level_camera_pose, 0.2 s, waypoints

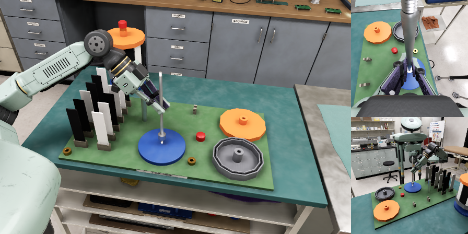R -30 509 636, 67 71 -21, -30 0 -95, 9. Base. Camera 693, 2 65 76, 100 -3 0
R492627409567571479470500405009 B500500500

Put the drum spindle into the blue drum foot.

R493627409567571478469500405000
